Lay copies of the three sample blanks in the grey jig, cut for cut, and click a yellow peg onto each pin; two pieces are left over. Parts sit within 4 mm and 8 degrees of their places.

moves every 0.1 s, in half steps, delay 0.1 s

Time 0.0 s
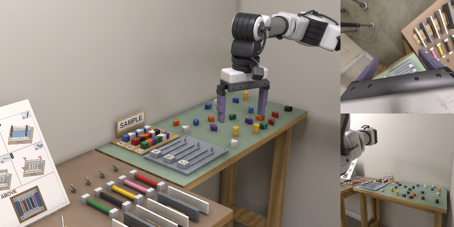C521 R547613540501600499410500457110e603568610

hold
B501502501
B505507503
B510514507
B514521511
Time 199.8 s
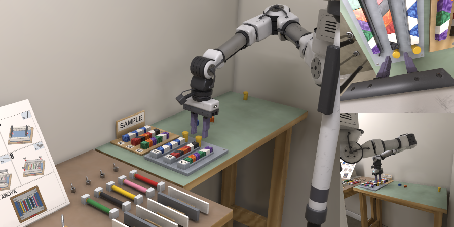C521 R525659621498600501423498564035e593573674

R535478577
R545488596500498500500
R550496611500498500500
R552500616501496498500
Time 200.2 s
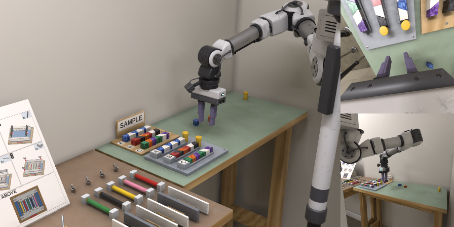C521 R533655638498600500422498563035e609570676

R553500619
R553500619501498498500
R554500617500498500500
R554500617500498500500
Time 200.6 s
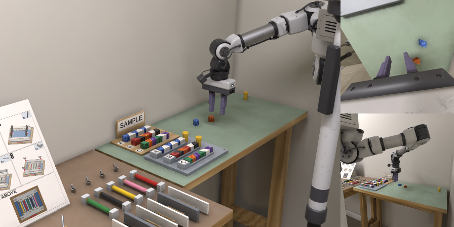C521 R544655663499600500421499562035e629570676

R553500619501498498500
R551502618501498498500
R552502616500496500500
R554500617
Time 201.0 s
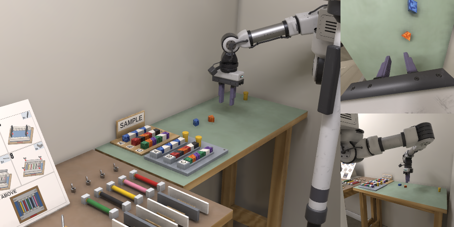C521 R555655688499600500420499560035e641572674

R554500617501498498500
R554500617501498498500
R553502619
R553502619503498499500
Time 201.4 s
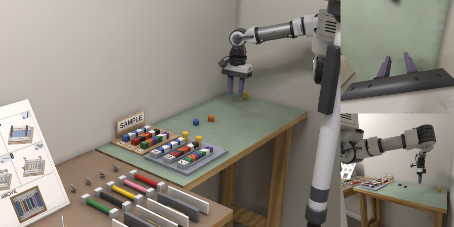C521 R567655713499600499419500559035e646575673

R550506615503496499500
R548510611
R542516597500498500500
R532518578
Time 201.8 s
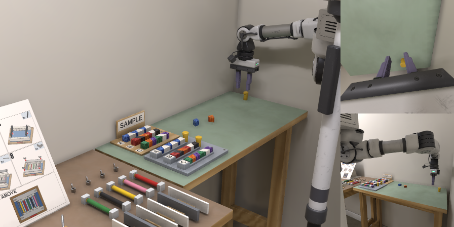C521 R577657737499600500418500557035e643581675

R522518551501498498500
R511514529
R502510513
hold
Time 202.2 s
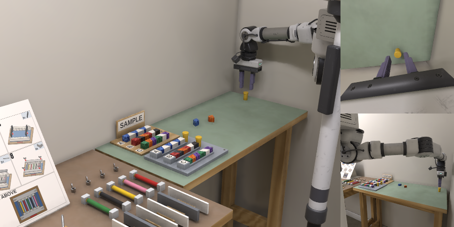C521 R582660747500600499417500556035e637586677

hold
R500500500
hold
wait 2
R500510500
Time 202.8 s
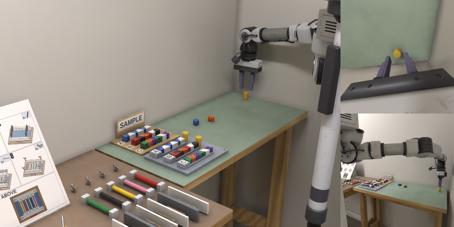C521 R582661747500600500417500556035e637586677

R500520500
R500528500
R499530502502500501497
R500522500502500501496
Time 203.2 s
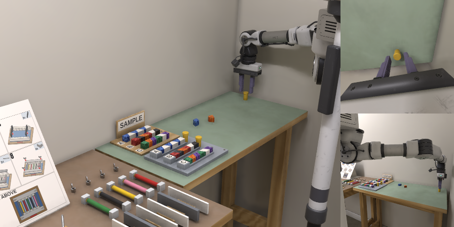C521 R582665747500600500417500556035e637588677

R500512500500500500500
hold
R500502500500500500497
hold
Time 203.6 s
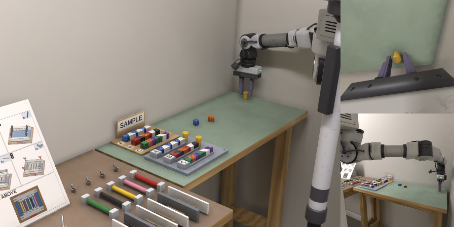C521 R582668747500600500417500556028e637590677

R500500500500500500497
hold
R500500500500500500497
hold
